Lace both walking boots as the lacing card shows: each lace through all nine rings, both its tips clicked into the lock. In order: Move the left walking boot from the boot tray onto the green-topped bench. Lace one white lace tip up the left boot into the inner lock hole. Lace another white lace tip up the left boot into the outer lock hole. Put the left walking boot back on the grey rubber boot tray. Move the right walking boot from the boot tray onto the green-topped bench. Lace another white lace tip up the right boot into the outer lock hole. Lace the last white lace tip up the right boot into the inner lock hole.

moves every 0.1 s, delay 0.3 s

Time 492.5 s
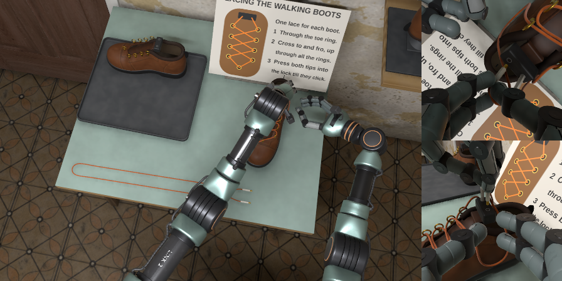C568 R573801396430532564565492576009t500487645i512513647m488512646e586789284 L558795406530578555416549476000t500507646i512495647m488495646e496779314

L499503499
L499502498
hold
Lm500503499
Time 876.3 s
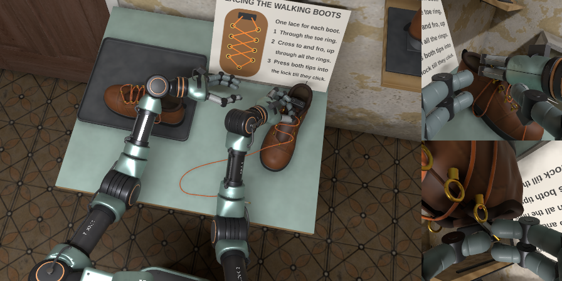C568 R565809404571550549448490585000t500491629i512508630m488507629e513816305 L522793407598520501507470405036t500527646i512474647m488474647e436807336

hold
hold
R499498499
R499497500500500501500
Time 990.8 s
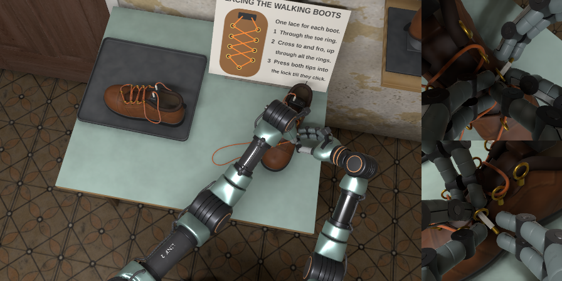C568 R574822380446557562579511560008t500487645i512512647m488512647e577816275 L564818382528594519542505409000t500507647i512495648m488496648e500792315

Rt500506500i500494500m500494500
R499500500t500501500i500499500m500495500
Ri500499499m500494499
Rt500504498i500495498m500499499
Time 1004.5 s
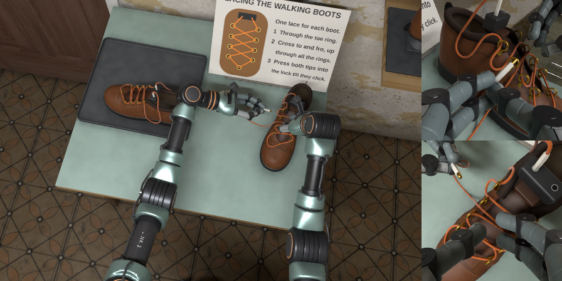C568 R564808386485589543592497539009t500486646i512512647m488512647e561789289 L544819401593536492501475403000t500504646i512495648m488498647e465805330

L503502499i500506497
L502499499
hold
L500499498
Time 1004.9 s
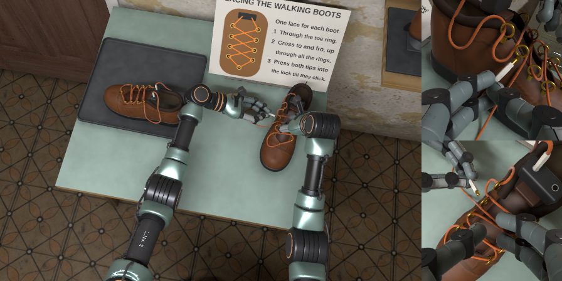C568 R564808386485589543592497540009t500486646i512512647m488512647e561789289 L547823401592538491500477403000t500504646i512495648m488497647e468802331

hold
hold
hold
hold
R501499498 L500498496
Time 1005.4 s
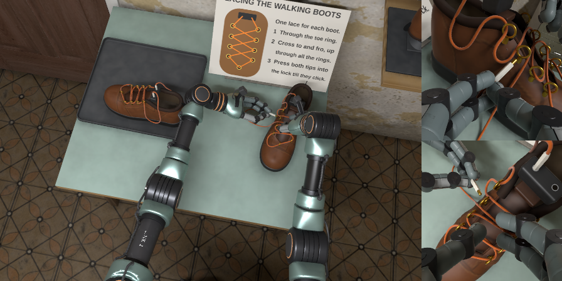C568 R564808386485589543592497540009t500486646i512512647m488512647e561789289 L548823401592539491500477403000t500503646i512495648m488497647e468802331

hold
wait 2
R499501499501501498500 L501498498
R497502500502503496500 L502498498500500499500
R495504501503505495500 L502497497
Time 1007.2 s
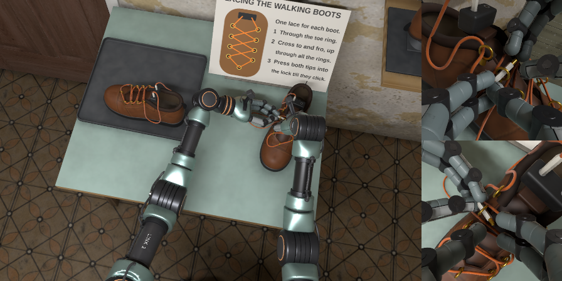C568 R562813390496588547594487533009t500486646i512512647m488512647e556792289 L554819396592537491500478403000t500503646i512494648m488497647e471807328

Lt500493497m500505498
R500499498 Lt500493497i500509497
Lt500492496i500509496m500506497
Rt500504500i500496500m500496500 Lt500491496i500510496
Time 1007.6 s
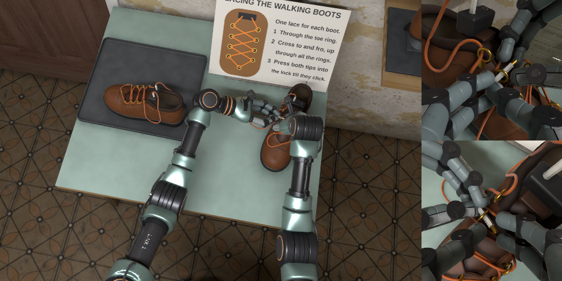C568 R562814390496588547594487532009t500486646i512512647m488512647e556792289 L554819396592537491500477403000t500503646i512495648m488497647e471808327

Rt500505500i500495500m500495500
Rt500505500i500495500m500495500 Lm500506497
Rt500505500i500494500m500495500
Rt500501500i500499500m500495500
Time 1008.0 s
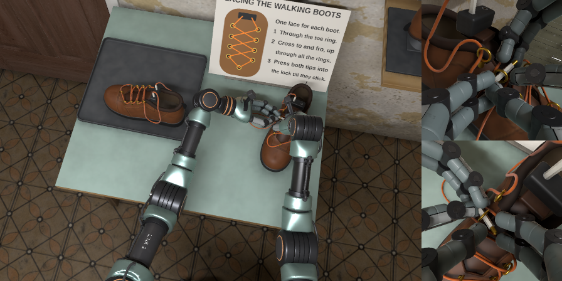C568 R562814390496588547594487532005t500488646i512511647m488510647e556793289 L554819396593537491500477403000t500502646i512495648m488497647e471808327

Rm500495500
Rt500502499i500497499m500499500
Rt500506498i500494498m500498499
R501499498t500509496i500492497m500496497
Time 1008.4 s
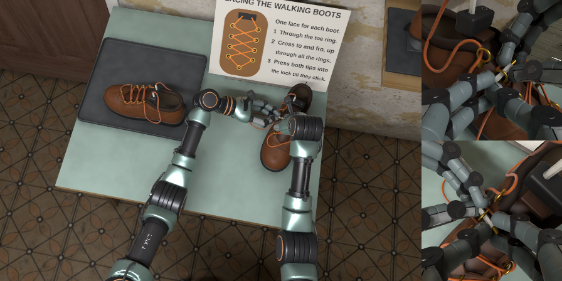C568 R562814390496588547594487532000t500491646i512508648m488504647e556793289 L554819396593537491500477403000t500502646i512495648m488498646e471808327

Rt500509496i500492496
Ri500492497
hold
hold
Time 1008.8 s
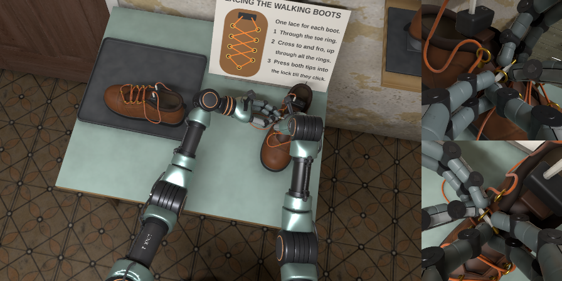C568 R562814390496588547594487532000t500493645i512507647m488502646e556793289 L554819396593537491500477403000t500502646i512495648m488498646e471808327

Lt500493496i500509496m500505498
hold
Lt500495498i500507497m500503499
Lt500496498m500502499
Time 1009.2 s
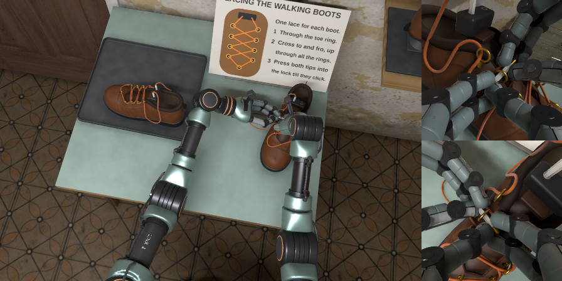C568 R562814390496588547594487532000t500493645i512507647m488502645e556793289 L554819396593537491500478403000t500502646i512495648m488498646e471808327

hold
hold
hold
hold
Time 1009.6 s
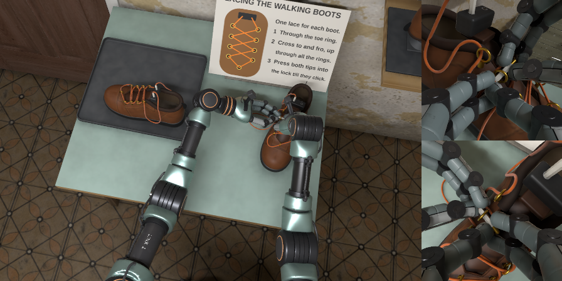C568 R562814390496588547594487532000t500493645i512507647m488502645e556793289 L554819396593537491500478403000t500502646i512495648m488498646e471808327

hold
hold
hold
hold
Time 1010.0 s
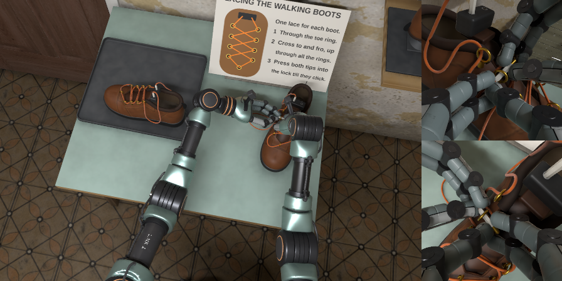C568 R562814390496588547594487532000t500493645i512507647m488502645e556793289 L554819396593537491500478403000t500502646i512495648m488498646e471808327

Lt500495498m500503499
Lt500496498
hold
hold
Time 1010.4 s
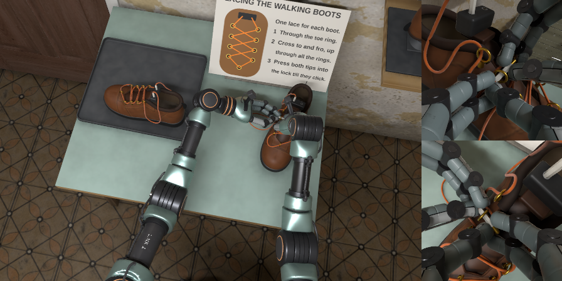C568 R562814390496588547594487532000t500493645i512507647m488502645e556793289 L554819396593537491500478403000t500502646i512495648m488498646e471808327

hold
hold
hold
hold
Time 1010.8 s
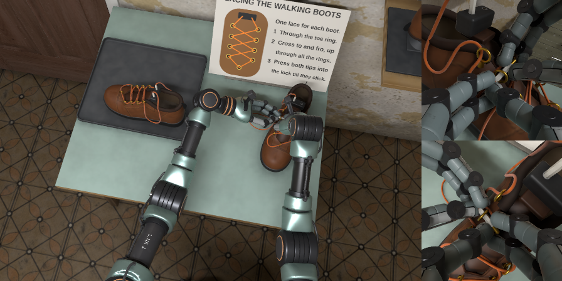C568 R562814390496588547594487532000t500493645i512507647m488502645e556793289 L554819396593537491500478403000t500502645i512495648m488498646e471808327

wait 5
Lm500502499
Lt500499499i500503498m500500499
Lt500505500i500499499m500496500
Lt500508500i500495499m500493500
Lt500509501m500493501
Lt500510501i500494499m500494501
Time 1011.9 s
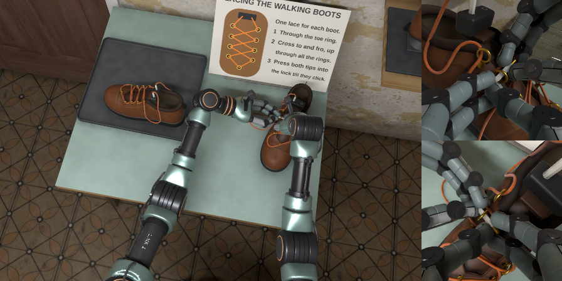C568 R562814390496588547594487532000t500493645i512507647m488502645e556793289 L554819396593537491500477403000t500503645i512495647m488497646e471808327

Lt500509502
Li500498500
L500499498i500500501
R502498497 L498498498t500505502
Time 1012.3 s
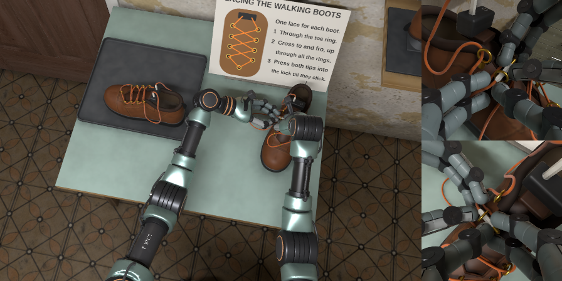C568 R562814390496588547594487532000t500493645i512507647m488502645e556793289 L554818396593537491500478403002t500509644i512490646m488491647e471808327

R503496495 L495498499t500505502
R505495494 L489496500t500504502i500501500
R506493493 L484495501t500504500i500496500m500495500
R506493494 L484495501t500510499i500487500m500486500
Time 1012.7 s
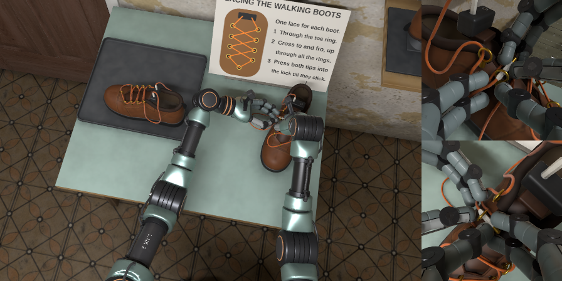C568 R562814390496588547594487532000t500493645i512507647m488502645e556793289 L554818396593537491500477403006t500513645i512489647m488490647e471808327

R504494496 L487497501t500512499i500485500m500485500
R503496497 L492498500
R501497498 Lm500494500
hold
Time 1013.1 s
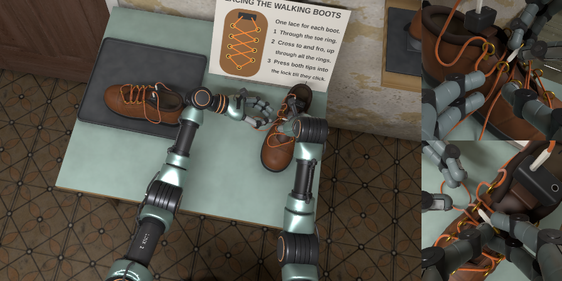C568 R565811388496588547594487532000t500493645i512507647m488502645e557794288 L547817397592537491500478403026t500523646i512480647m488480647e467809328

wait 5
L500498499
hold
hold
hold
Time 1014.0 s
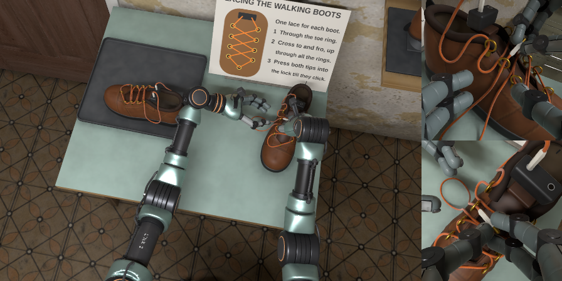C568 R565811388496588547594487532000t500493645i512507647m488502645e557794288 L547817398593537491500478403036t500527645i512474647m488474647e466809328

R501496499
R502494499
R504491498
R506491497
R506491496
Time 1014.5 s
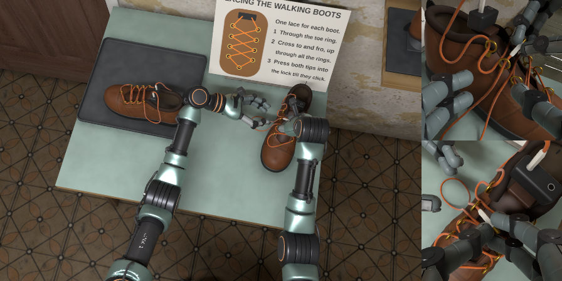C568 R565811388496588547594487532000t500493645i512507647m488502645e557794289 L547817398593537491500478403036t500527645i512474647m488474647e466809329

R505494496
hold
hold
hold
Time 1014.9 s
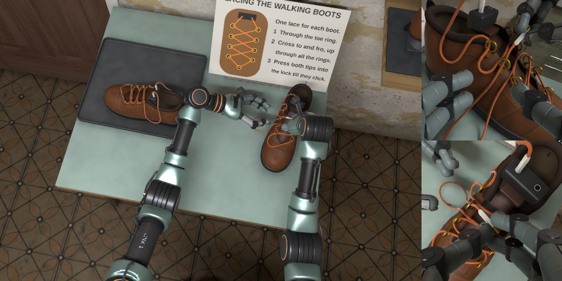C568 R567807387496588548594487532000t500493645i512507647m488502645e559792289 L547817398592537491500478403036t500527645i512474647m488474647e466809329

R501497498 L502496498503501501500
R503496498501500502500 L503492497507502503500
R504495498502500509500 L505486496512503505500
R505495497503500516500 L507481495517504507500
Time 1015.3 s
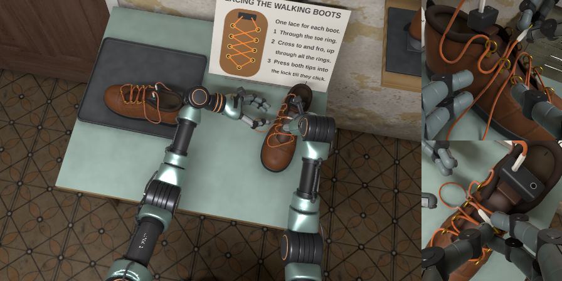C568 R567807387496588547594487532000t500493645i512507647m488502645e559792289 L547817398592537491499479402036t500527645i512474647m488474647e467808329

R506496498504499522500 L509478494520504509500
R505499498505499527500 L508477494521505509500
R503502499506499529500 L508478494521505509500
R502503499506499528500 L509479495521505509500
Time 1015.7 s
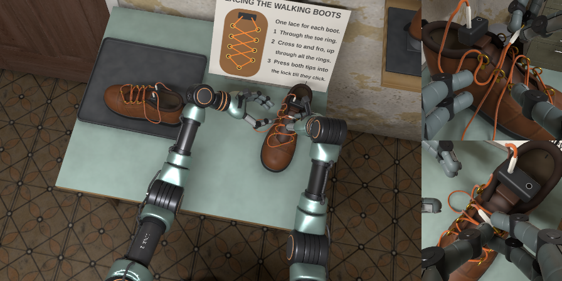C568 R569805387479583552595504532000t500493645i512507647m488502645e565794288 L549810397588547496495501400036t500527645i512474647m488474647e470808328

R501502499505499523500 L510485495517504507500
R501500498503499517500 L511491496511502505500
R500500499502500509500 L512499496506501502500
R499500499501500504500 L513503497
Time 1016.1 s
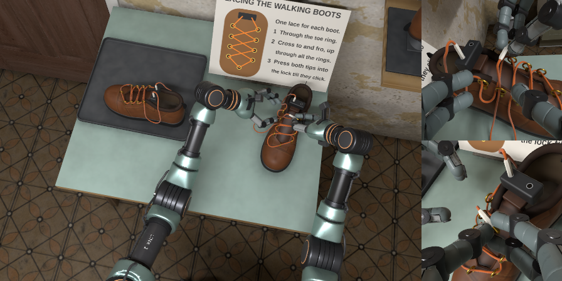C568 R569806387450564558587535535000t500493645i512507647m488502645e575800284 L553803395583555505487529405036t500527645i512474647m488474647e475806327

L513506497
L512505497500500500500
L509503497
L505501498
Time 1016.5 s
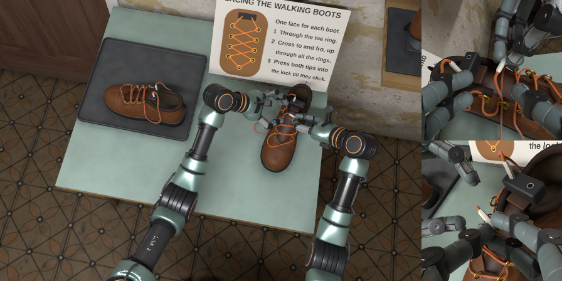C568 R569806387445559559583542536000t500493645i512507647m488502645e576802283 L558804394582556507485533407036t500527645i512474647m488474647e479806325

L502500499
L500500499
hold
hold
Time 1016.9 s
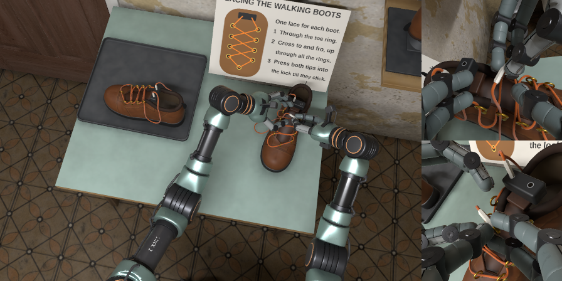C568 R569806387445559559583542536000t500493645i512507647m488502645e576802283 L561805393582556507485534407036t500527645i512474647m488474647e480806324

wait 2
L499499499
hold
L499499499
L499499499
hold
Lt500496500i500505500m500504500
Lt500489500i500511500m500511500
Lt500497499i500503499m500503499
L499499498499500500500t500498500i500503500m500502500
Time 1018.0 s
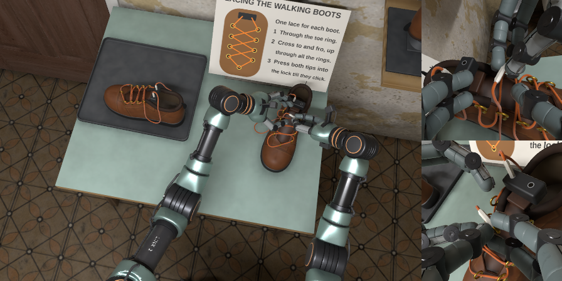C568 R569806387445559559583542536000t500493645i512507647m488502645e576802283 L561805393582556507485534407036t500527645i512474647m488474647e480806324

Lt500499500i500502500m500501500
L499499499499500500500t500495499i500505499m500504499
L499499499t500498500i500504500m500503500
Lt500496500i500505500m500504500
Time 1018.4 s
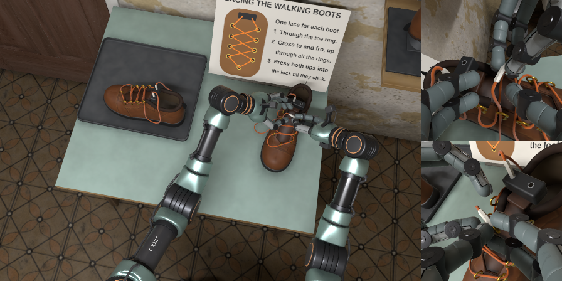C568 R569806387445559559583542536000t500493645i512507647m488502645e576802283 L560805393582557507485533407025t500522645i512480647m488480646e480806324

Lt500497501i500504501m500503501
Lt500496500i500505500m500504500
Lt500496500i500506500m500505500
Lt500495500i500506500m500505500
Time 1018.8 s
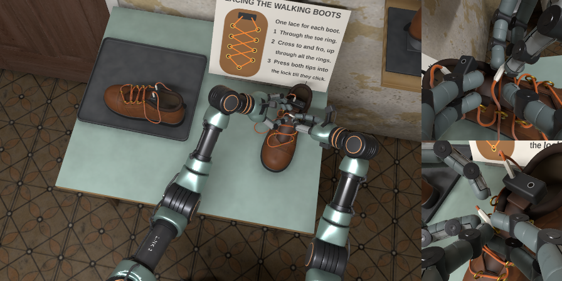C568 R569806387445559559583542536000t500493645i512507647m488502645e576802283 L560805393582557507485532406016t500517645i512485647m488484646e480805324

Li500506500m500505500
Lt500496500i500505499m500505500
Lt500495500m500505500
Li500506500m500505500
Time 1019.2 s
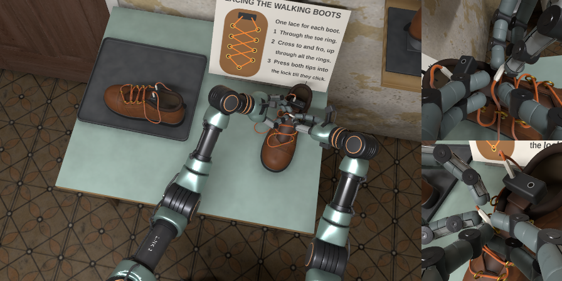C568 R569806387445559559583542536000t500493645i512507647m488502645e576802283 L560805393582557507485532406005t500512645i512492647m488489647e480805324

Lt500495500m500505500
Lt500494500m500506500
Li500501498
Lt500495497i500507497m500504498
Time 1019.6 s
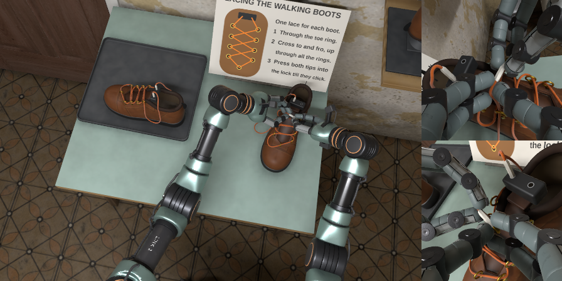C568 R569806387445559559583542536000t500493645i512507647m488502645e576802283 L560805393582557507485532406000t500509646i512495647m488493647e480805324

Lt500491495i500510496m500507496
Lt500489495i500512496m500509496
Rt500505498i500494497
Rt500502499i500498499m500499499
